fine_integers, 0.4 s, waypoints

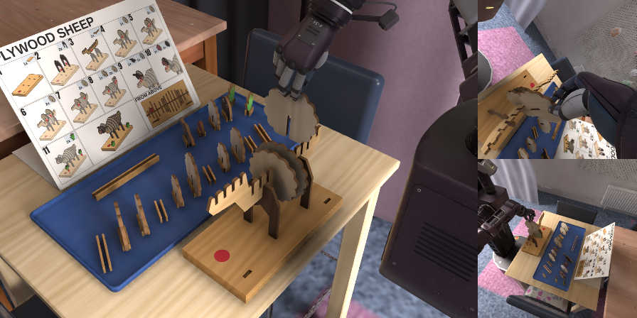R 356 -60 296, 25 -5 -97, -6 100 -6, 2, tips 13 32 104, 18 47 104, 3 47 102, -8 34 55, -18 33 50. Base. Camera -8 492 712, 50 -57 -65, -75 -66 0
35589,-6005,29628,-938,28872,-792,196,1294,3229,10417,1839,4703,10411,310,4667,10166,-829,3381,5547,-1810,3274,4998,0,0,0

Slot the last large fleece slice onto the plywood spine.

35553,-6145,24513,-580,28912,-990,0,1372,4132,10114,1793,4271,10244,371,4386,10046,-830,3410,5566,-1799,3291,5024,-2,5,1
